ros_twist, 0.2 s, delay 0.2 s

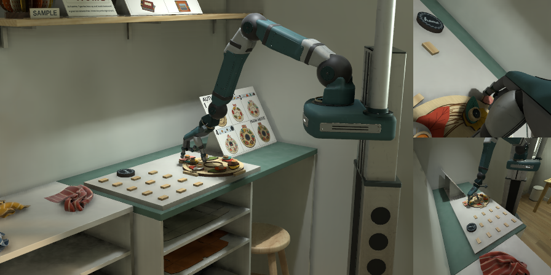R 577 -271 59, -1 0 -100, 88 -48 -1, 69, tips 15 -11 123, 16 101 125, 6 44 78. Base. Camera 251 1897 676, 12 -96 -24, -99 -12 0

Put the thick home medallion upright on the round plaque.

twist: {linear: {x: 0.052, y: 0.026, z: 0.005}, angular: {x: -0.05, y: 0.00, z: 0.12}}
gripper: {position: 0.070}
thumb: {thumb_x: 0.000, thumb_y: 0.000, thumb_z: 0.000}
index: {index_x: 0.000, index_y: 0.000, index_z: 0.000}
middle: {middle_x: 0.000, middle_y: 0.000, middle_z: 0.000}
cmd_vel: {linear: {x: 0.000, y: 0.000}, angular: {z: 0.00}}
